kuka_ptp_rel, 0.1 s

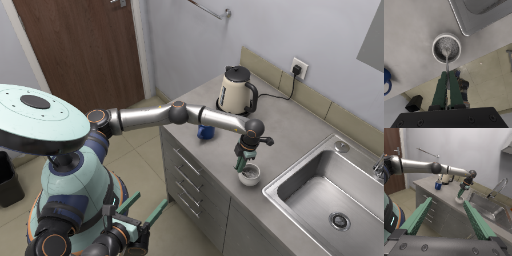R joints 51 32 4 143 -84 89 6, 304 -82 344, 35 89 -31, 93 -30 19, 80. L joints 91 20 -81 42 -93 104 44, 575 226 107, -13 -2 -99, 37 -93 -3, 7. Torso joints 373. Camera 478 -547 1167, -8 67 -74, 99 10 -1

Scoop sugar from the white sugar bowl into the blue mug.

R: PTP_REL {A1 0.04, A2 -0.01, A3 -0.06, A4 0.00, A5 -0.03, A6 -0.01, A7 0.02}
L: PTP_REL {A1 -0.25, A2 0.10, A3 -0.07, A4 0.09, A5 -0.24, A6 -0.65, A7 -0.08}
L: GRIP(0.4)
